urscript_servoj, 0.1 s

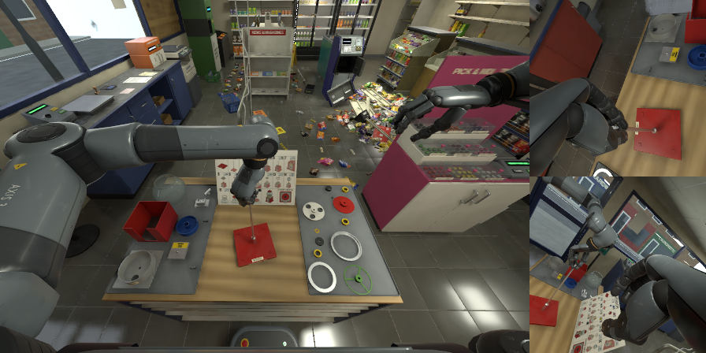R joints 35 88 -10 84 146 -88 -62, 519 -360 573, 8 40 -91, 17 90 40, 35, tips 17 21 124, 26 72 125, 6 72 124, -13 41 67. L joints 83 45 -76 110 104 -98 -136, 481 48 365, 25 -19 -95, 76 -57 31, 0, tips 17 -41 123, 24 -54 124, 6 -53 124, -13 -42 59. Torso joints 936. Base. Head 0 46. Camera 132 1 811, 69 0 -72, 0 -100 0
servoj([0.6117, 1.5392, -0.1736, 1.4698, 2.5508, -1.5403, -1.0857]) # right
rq_move(163) # right
set_thumb([0.017, 0.021, 0.124]) # right
set_index([0.026, 0.072, 0.125]) # right
set_middle([0.006, 0.072, 0.124]) # right
set_ring([-0.013, 0.041, 0.067]) # right
servoj([1.4540, 0.7923, -1.3308, 1.9154, 1.8092, -1.7188, -2.3724]) # left
rq_move(255) # left
set_thumb([0.017, -0.041, 0.123]) # left
set_index([0.024, -0.054, 0.124]) # left
set_middle([0.006, -0.053, 0.124]) # left
set_ring([-0.013, -0.042, 0.059]) # left
set_torso([0.936])
set_base([0.000, 0.000, 0.0000])
set_head([-0.0001, 0.8016])

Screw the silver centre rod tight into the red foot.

servoj([0.6050, 1.5446, -0.1696, 1.4735, 2.5559, -1.5383, -1.0876]) # right
rq_move(162) # right
set_thumb([0.017, 0.020, 0.124]) # right
servoj([1.4558, 0.7933, -1.3309, 1.9232, 1.8108, -1.7198, -2.3622]) # left
rq_move(194) # left
set_thumb([0.017, -0.027, 0.124]) # left
set_index([0.025, -0.068, 0.124]) # left
set_middle([0.006, -0.068, 0.125]) # left
set_ring([-0.013, -0.041, 0.064]) # left
set_base([0.000, 0.000, -0.0001])
